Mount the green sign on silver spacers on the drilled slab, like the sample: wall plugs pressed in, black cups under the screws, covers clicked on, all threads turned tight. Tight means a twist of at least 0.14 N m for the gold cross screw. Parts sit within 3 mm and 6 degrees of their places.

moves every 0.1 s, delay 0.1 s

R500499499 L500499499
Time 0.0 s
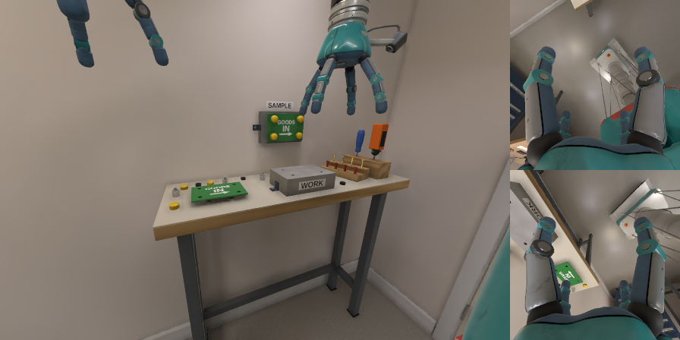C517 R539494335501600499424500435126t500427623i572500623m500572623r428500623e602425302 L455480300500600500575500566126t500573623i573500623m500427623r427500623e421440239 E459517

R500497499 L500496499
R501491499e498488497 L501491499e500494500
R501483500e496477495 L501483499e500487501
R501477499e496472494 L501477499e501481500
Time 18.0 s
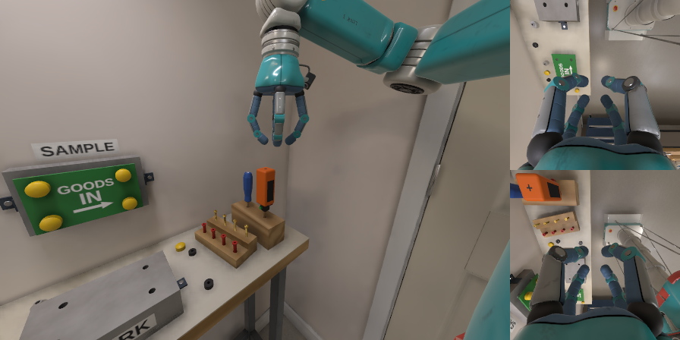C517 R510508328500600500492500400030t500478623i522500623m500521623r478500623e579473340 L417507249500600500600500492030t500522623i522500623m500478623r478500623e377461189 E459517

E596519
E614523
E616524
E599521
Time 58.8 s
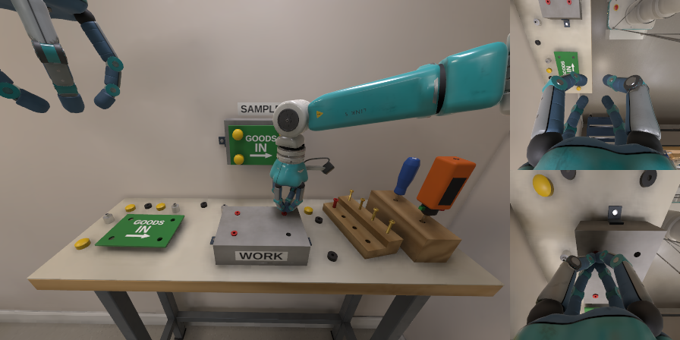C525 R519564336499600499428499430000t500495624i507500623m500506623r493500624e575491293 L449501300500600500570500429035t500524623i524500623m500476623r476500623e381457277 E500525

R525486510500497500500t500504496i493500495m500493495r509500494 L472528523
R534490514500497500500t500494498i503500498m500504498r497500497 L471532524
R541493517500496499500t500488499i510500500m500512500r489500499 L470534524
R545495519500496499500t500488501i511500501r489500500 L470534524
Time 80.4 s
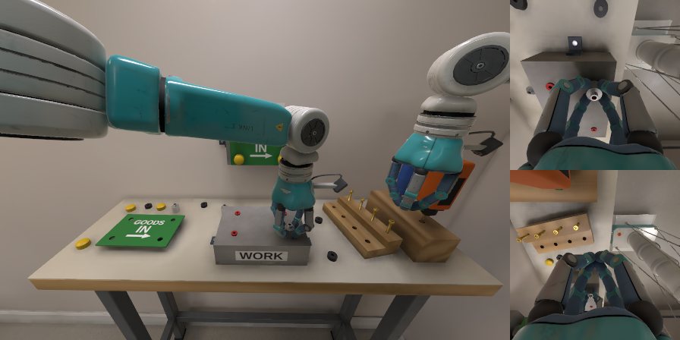C525 R571546314500600499428500431003t500492623i508500624m500508624r492500625e626475271 L518567319500600499570499429016t500514623i515500623m500484622r486500622e455496288 E500525

Lt500492496i493499497r506499498
Rt500500499i500500499m500500499r501500499 Lt500493496i493499497r505499498
Rt500502497i494500496m500494496r507500496 Li493499497r506499498
Lt500492496i492499496m500510495r507499496
Ri494500497m500494497 Lt500494497i493499497m500508496r506499497
Rt500502499m500495498 L500498499t500498499i498500499m500503499r502500499
Lt500501500i501500500m500499500r499500500
Lt500502500i502500500m500498500r498500500
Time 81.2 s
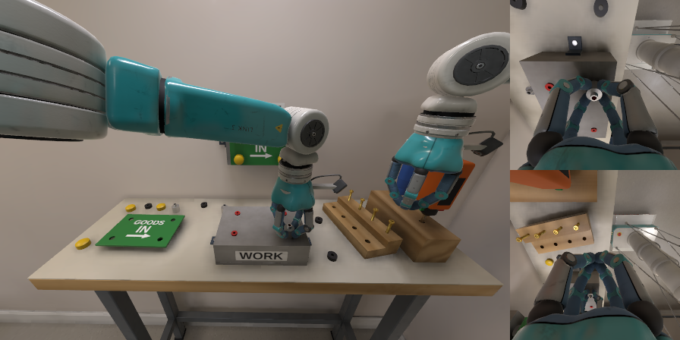C525 R571546314500600499428500431002t500492622i507500623m500508623r493500623e626475271 L518567319500600499570499429017t500514623i516500623m500484623r485500622e455496288 E500525

Lt500503500i503500500m500497500r496500500
Lt500504500i504500500m500496500r495500500
R500497499 L500497500t500508500i507500500m500494500r493500501
R498492500502500500500t500497500i501500499m500501499r499500499 L500488499e496499501
R495487501503500500500t500488500i511500500m500511500r489500500 L499479499
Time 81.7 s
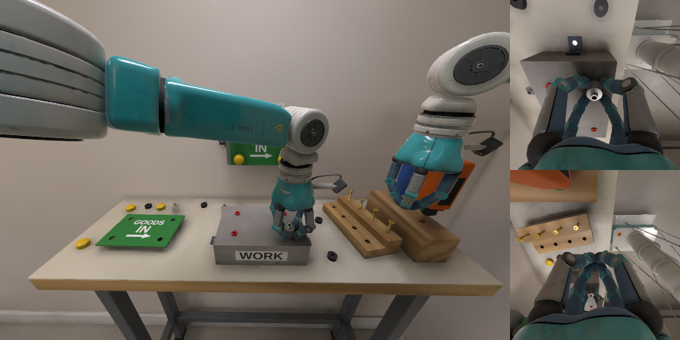C525 R571546314500600499428500431002t500492622i507500623m500508623r493500623e626475271 L518567319500600499570499429027t500519623i520500623m500479623r480500622e455496288 E500525

R490486504503500500500t500483500i518500500m500517500r482500500 L497476500
R483489507504500500500t500486501m500516501 L494477502
R472496512506500500500m500510501e482499517 L486483506r499500500
R463501516507500500500e475503522 L477488511
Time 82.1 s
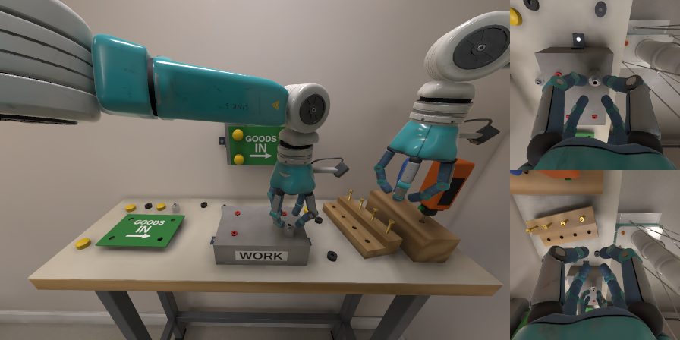C525 R566542316500600504428503431030t500477622i521500623m500521623r480500623e624474273 L517558320500600499570499429034t500524623i524500623m500476623r477500623e451493291 E500525

R458506519508500499500 L466494516
R457509520509500499500t500501500 L458499519
R456509520510500500500t500501500i499500500r501500500 L453503521
R455508520510500500500m500499500 L452504522
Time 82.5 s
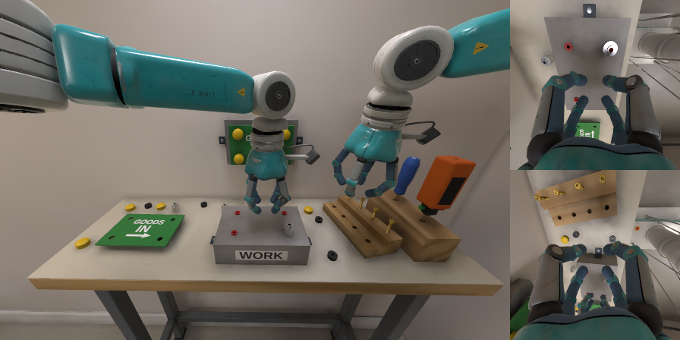C525 R549544325501599516428512432037t500475623i525500623m500525623r475500623e611476283 L503555327500600499570499429034t500524623i524500623m500476623r476500623e439491293 E500525

R455509520509499500500 L452504522
R456510521509499500500 L452505522
R456509521509500500500 L452505522
R456509520510500500500 L452504522501500501500
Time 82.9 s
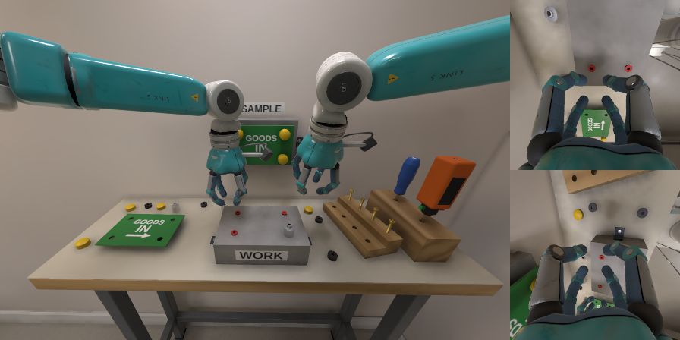C525 R529549335501596529429521433035t500475623i524500623m500524623r476500623e594482291 L482557337500600499570499429034t500524623i524500623m500476623r476500623e425491294 E500525

R457509519510500500500 L452504522
R460509518508500500500 L452504522
R469507514507500500500 L452505522
R479506509505500500500 L452505522
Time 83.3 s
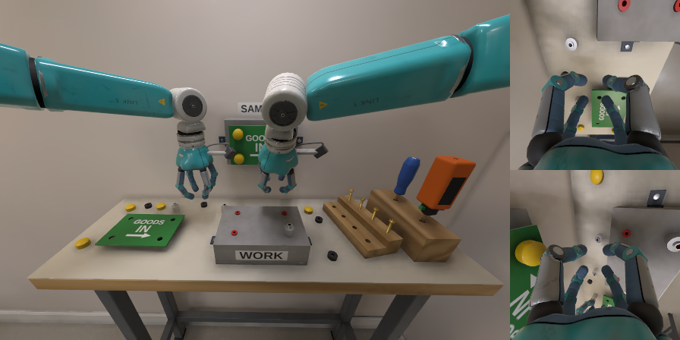C525 R513553343502592540428529437035t500475623i524500623m500524623r476500623e574487294 L463560346500600500570500429034t500524623i524500623m500476623r476500623e415491293 E500525

R490508506503500500500 L457507520
R496511506502500501500 L463510518
R499514507 L474514512
R501515510 L483517507
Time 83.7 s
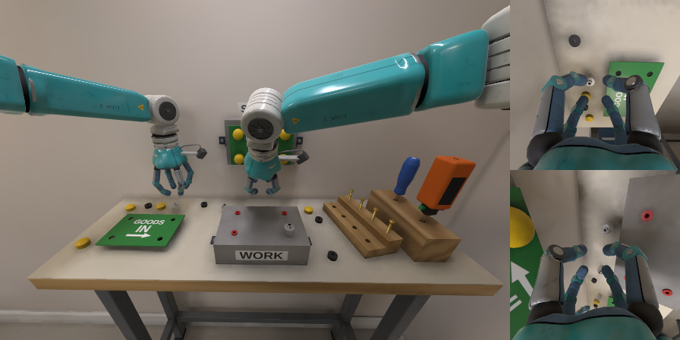C525 R504558348502589546428533439035t500475623i524500623m500524623r476500623e567490293 L441564356500600499570500429034t500524623i524500623m500476623r476500623e414492292 E500525

R501515511 L492519503
R500515512 L497518501
R500515512 L500510499
R500515512 L500503499
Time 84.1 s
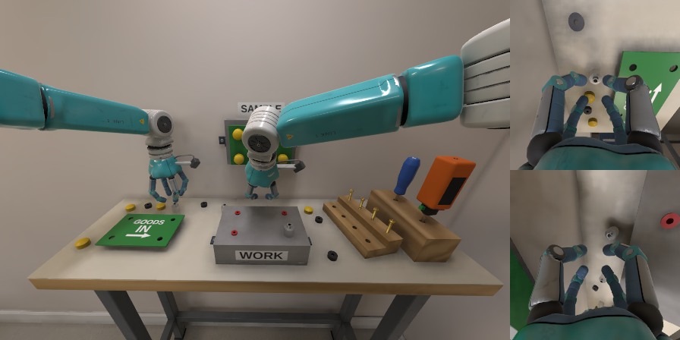C525 R504565353501589546428533439035t500475623i524500623m500524623r476500623e562495292 L437572359500600499570500429034t500524623i524500623m500476623r476500623e420497292 E500525

R500514511
R500512509t500496500i504500500m500505500r496500500
R500506505501500500500t500487500i513500500m500513500r487500500
R500500501t500480500i521500500m500521500r479500500
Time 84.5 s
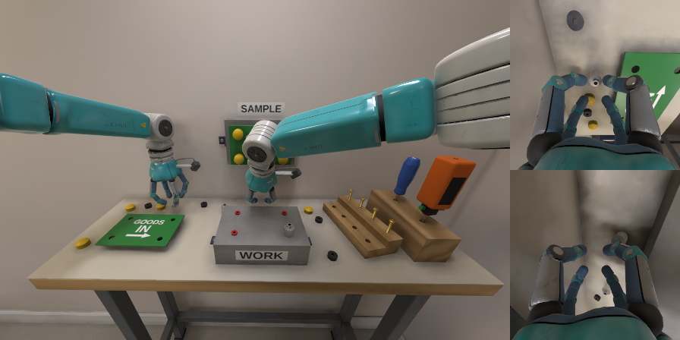C525 R505572358502589546428533439036t500475623i525500623m500524623r475500623e556499289 L436574359500600499570500429034t500524623i524500623m500476623r476500623e421497292 E500525

Rt500475500i526500500m500526500r474500500
Rt500481500i520500500m500521500r480500500
hold
L500498499
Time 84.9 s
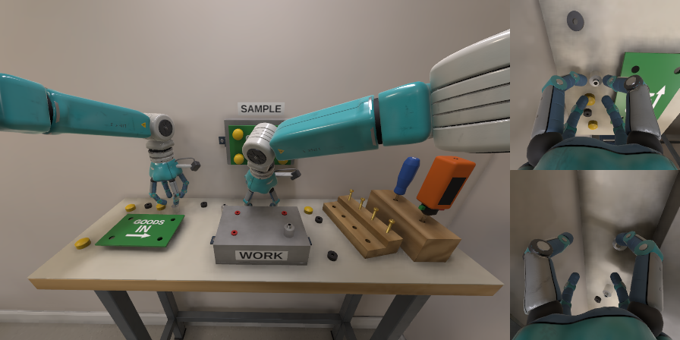C525 R505572359501589546428533439087t500449623i549500624m500549624r451500624e555499289 L436573359500600500570500429034t500524623i524500623m500476623r476500623e421497292 E500525

hold
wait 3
R500498499
R500498497 L500498497 B501500500
R500498495 L500498494 B504500500
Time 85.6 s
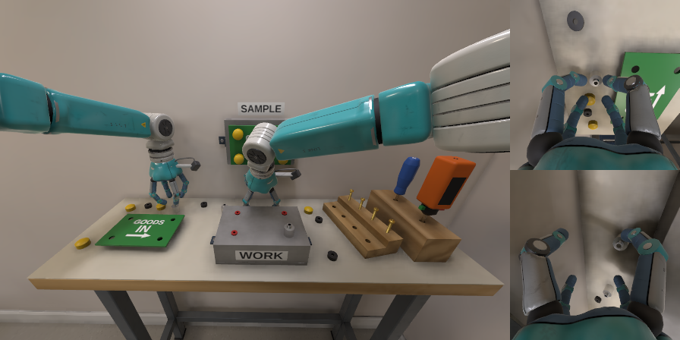C525 R505572359502589547428533439096t500445623i554500623m500555624r446500623e555499289 L437573359500600500570500429034t500524623i524500623m500476623r476500623e421497292 E500525

R500499492 L500499492 B507500500
R500500490 L500500490 B510500500
R500499487 L500499487 B512500500
R500499486 L500498486 B513500500
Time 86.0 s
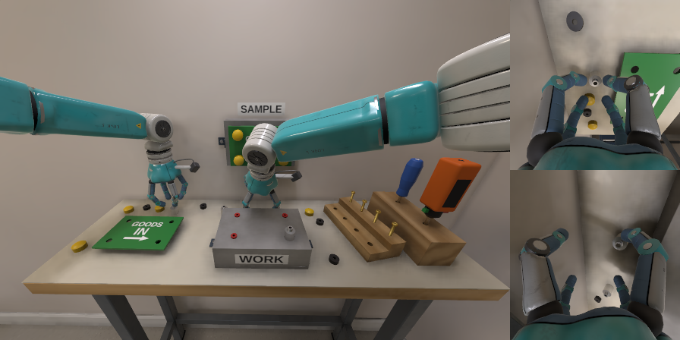C525 R505572356501588547428534439096t500445623i554500623m500555624r446500623e558499290 L437573356500600500570500429034t500524623i524500623m500476623r476500623e414497291 E500525

R500499485e508496502 L500498485 B514500499
R501499484 L500498485 B514500499
R500498485 L501498486 B514500499
R501499486 L501499486 B513500499
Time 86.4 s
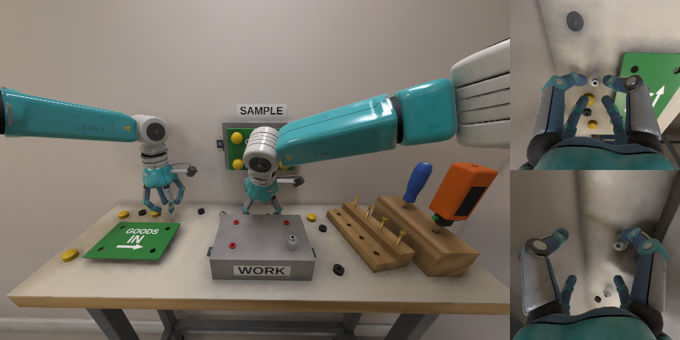C525 R505573350501588547428534439096t500445623i554500623m500555624r446500623e562498291 L437574350500600500570500429034t500524623i524500623m500476623r476500623e406497288 E500525

R500498488 L500499487 B511500499
R500498490 L500499490500501500500 B509500499
R500498492 L500498493 B507500499
L500498495
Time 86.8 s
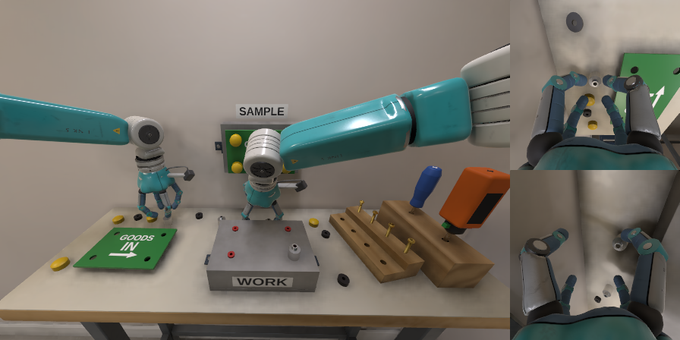C525 R505572345501588547428534439096t500445623i554500623m500555624r446500623e565498291 L437574345500600500570500428034t500524623i524500623m500476623r476500623e401497287 E500525

R500499498
hold
hold
R499499499 L499499500
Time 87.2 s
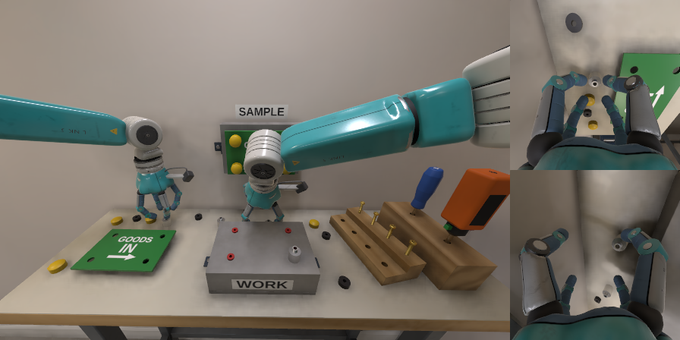C525 R505573344501588547428534439096t500445623i554500623m500555624r446500623e565498291 L437574344500600500569500428034t500524623i524500623m500476623r476500623e400496286 E500525

hold
hold
R500498499
hold
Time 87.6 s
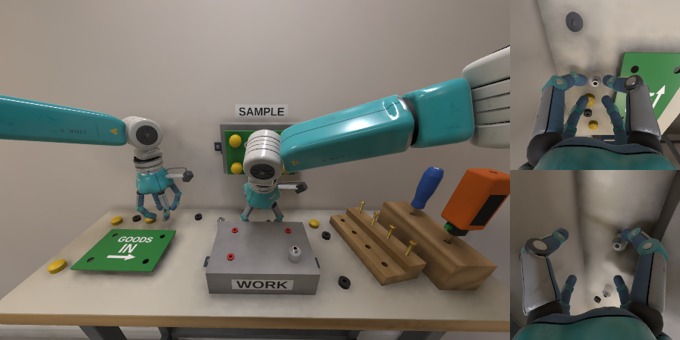C525 R504573344501588547428533439096t500445623i554500623m500555624r446500623e565498291 L436574344500600500569500428034t500524623i524500623m500476623r476500623e400496286 E500525

hold
hold
R500504501497500500500
R501510503494500500500
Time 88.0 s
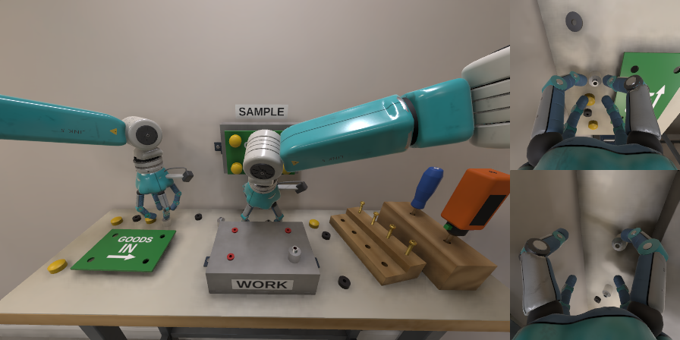C525 R504573344501588547428533439096t500445623i554500623m500555624r446500623e565498291 L436574344500600500569500428034t500524623i524500623m500476623r476500623e400496286 E500525

R500512503491500500500
R498512501490500500500
R497510498490500500500
R496508497491500501500t500506500i497500500m500497500r503500500
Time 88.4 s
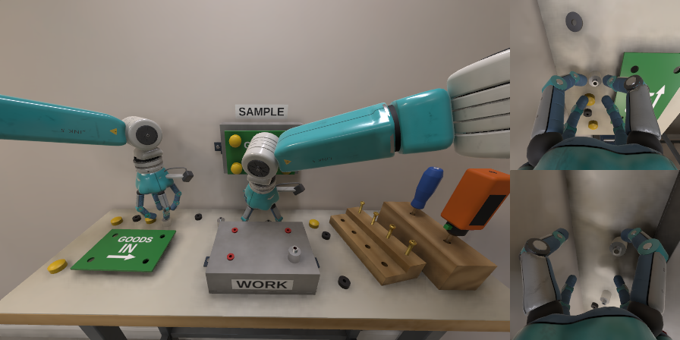C525 R504578345502594535428526435096t500445623i554500623m500555624r446500623e560501289 L436574344500600500569500428034t500524623i524500623m500476623r476500623e400496286 E500525

R497504498494500500500t500514500i489500500m500489500r511500500
R499501499498500500500i489500500r511500500
R500500500t500508500i489500500m500489500r511500500
Ri488500500m500488500r512500500
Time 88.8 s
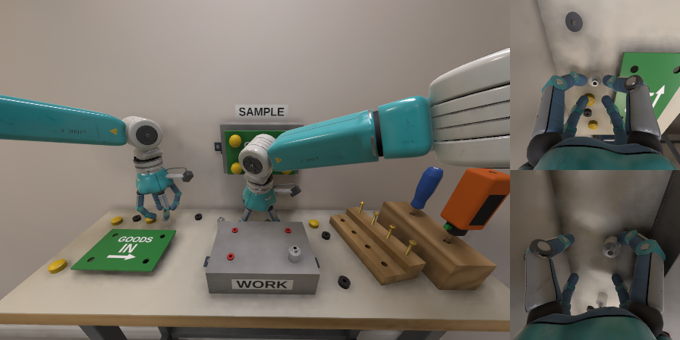C525 R503581344501596526428519433082t500454623i548500623m500550623r452500623e555502288 L436574344500600500569500428034t500524623i524500623m500476623r476500623e400496286 E500525

R500500500t500503500i488500500m500488500r512500500
R500500499t500511500i488500500m500488500r512500500
R500500499t500512500i487500500m500487500r513500500
R500500499t500513500i487500500m500487500r513500500
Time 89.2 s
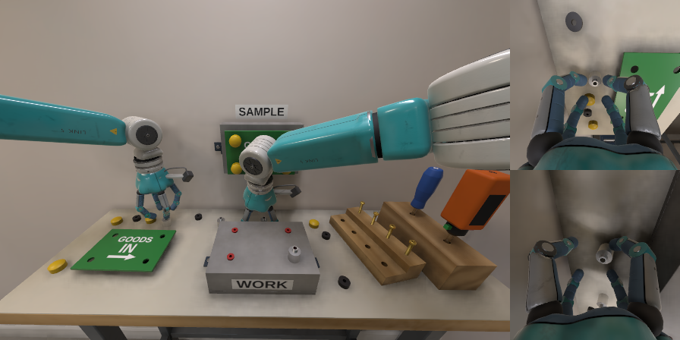C525 R503582345501596527428519433063t500460623i535500624m500536624r465500624e555503288 L436574344500600500569500428034t500524623i524500623m500476623r476500623e400496286 E500525

R500500499t500513500i487500500m500487500r513500500
Rt500513499i487500499m500487499r513500499
Rt500512499i493500499m500493499r507500499
Rt500506499i494500499m500494499r506500499
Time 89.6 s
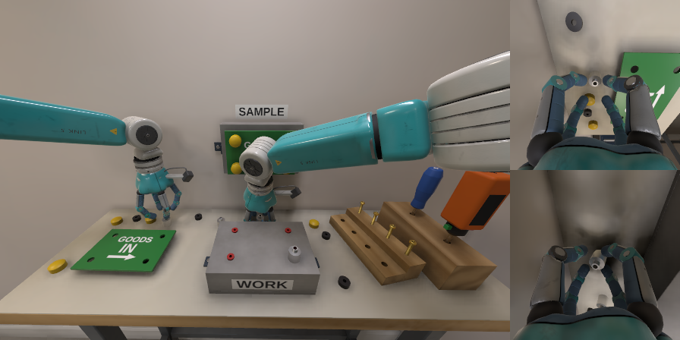C525 R503582344501596527428519433028t500479623i519500624m500520624r481500624e555503288 L436574344500600500569500428034t500524623i524500623m500476623r476500623e400496286 E500525

Rt500504500i499500500m500496500
Rt500501499i494500498m500495498r506500498
Rt500505497i489500495m500490495r510500495
Rt500507496i486500493m500487493r513500493
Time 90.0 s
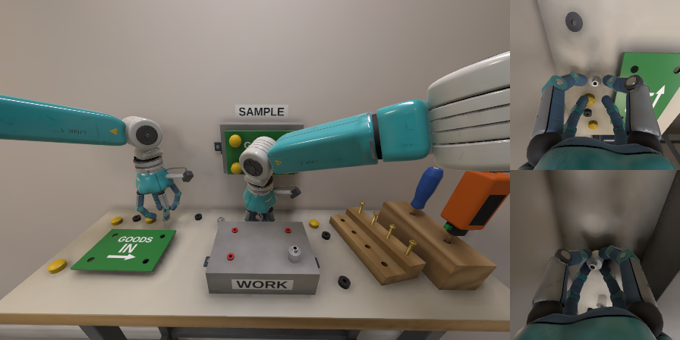C525 R503582344501596527428519433019t500484623i516500624m500516624r485500623e555503288 L436574344500600500569500428034t500524623i524500623m500476623r476500623e400496286 E500525

Rt500507496
hold
hold
R502492500505500500500
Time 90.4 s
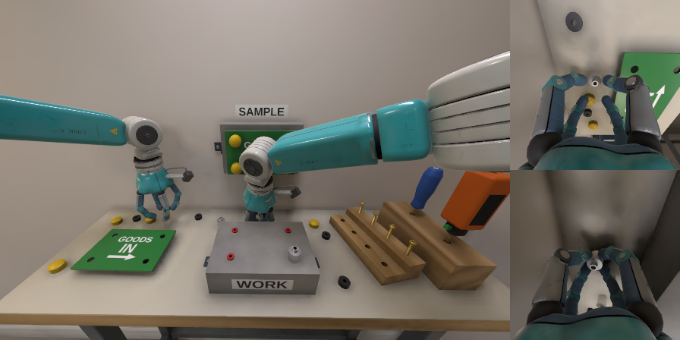C525 R503582344501596527428519433016t500485622i515500623m500515623r486500623e555503288 L436574344500600500569500428034t500524623i524500623m500476623r476500623e400496286 E500525

R504486500510500499500
R505481500512500499500
R503479497512500500500
R502479493509500500500
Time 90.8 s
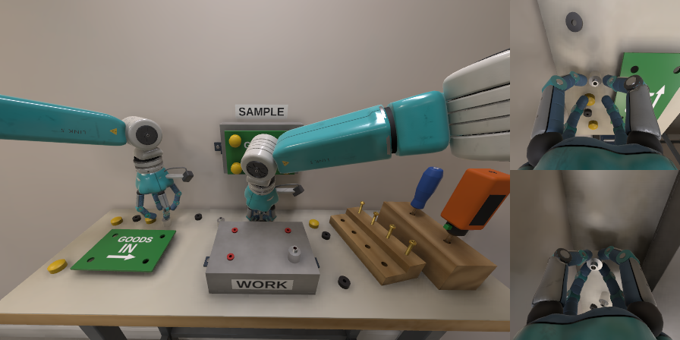C525 R504577345502592538428528436016t500485622i515500623m500515623r486500623e561500290 L436574344500600500569500428034t500524623i524500623m500476623r476500623e400496286 E500525

R501481490505500500500
R500481488
R500481487
R500481487
